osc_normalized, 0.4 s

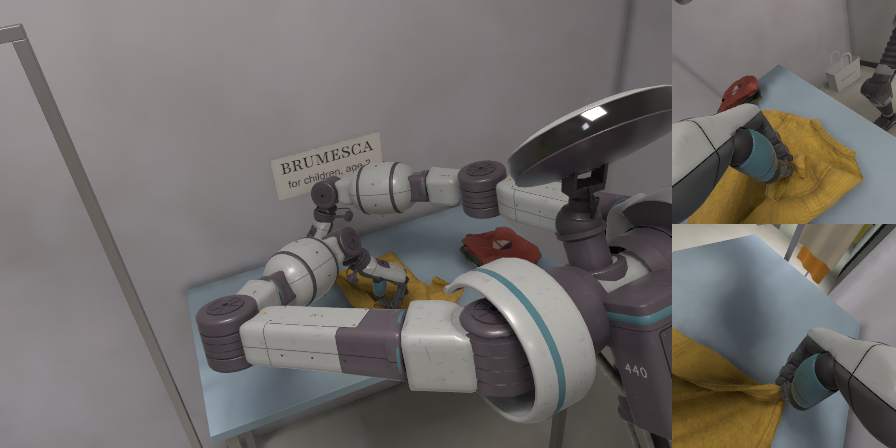R 868 189 54, 1 -29 -96, 0 96 -29, 0, tips 16 54 150, 29 64 154, 4 68 154. L 630 106 40, -1 1 -100, 20 98 1, 0, tips 21 -47 154, 29 -63 155, 6 -61 154. Base. Camera -385 609 1030, 80 -30 -53, -42 -90 -13

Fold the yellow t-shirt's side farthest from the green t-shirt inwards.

[0.042, -0.158, 0.017, 0.269, -0.005, -0.042, 1.00, 0.000, 0.000, 0.000, 0.000, 0.000, 0.000, 0.000, 0.000, 0.000, 0.000, 0.000, 0.000, 0.000, 0.000, 0.000, 1.00, 0.000, 0.000, 0.000, 0.000, 0.000, 0.000, 0.000, 0.000, 0.000, 0.000, 0.000, 0.000]
